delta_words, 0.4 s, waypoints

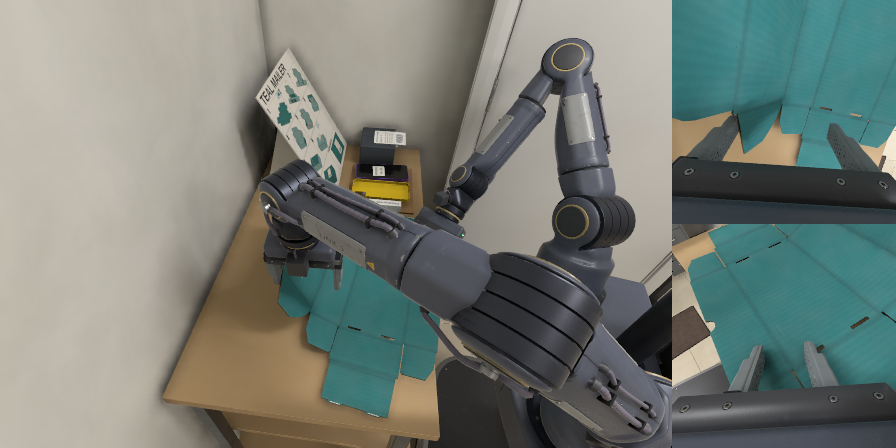R 197 663 551, -54 63 -56, -72 0 69, 45. L -52 532 399, 4 100 7, 99 -3 -13, 101. Base. Camera 680, 0 70 72, 100 0 0

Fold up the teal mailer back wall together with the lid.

R down 9 tipaway 1 tipright 1 close 1 L right 59 up 30 near 27 tipaway 4 cw 8 tipleft 1 close 23 B500500500
